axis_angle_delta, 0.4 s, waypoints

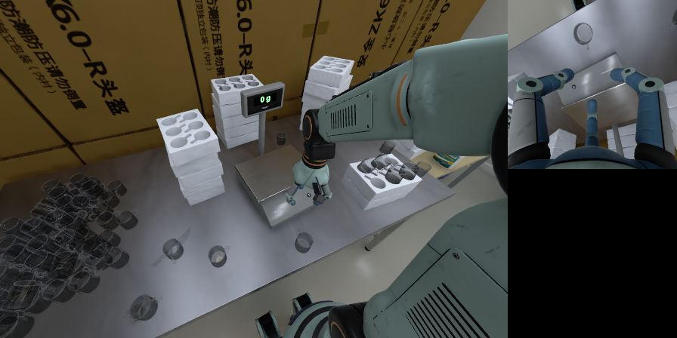R 298 -86 1028, -1 -2 -100, 79 61 -2, 62, tips 0 -39 146, 34 19 147, -34 19 146. Base. Head -22 47. Camera 47 180 1505, 63 -26 -73, -38 -93 0

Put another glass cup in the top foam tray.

position: 3.1 12.1 0.4; rotation: 0.03 0.00 1.00 36.1; gripper: 6.2; thumb: 0.0 0.0 0.0; index: 0.0 0.0 0.0; middle: 0.0 0.0 0.0
base: 0.0 0.0 0.0
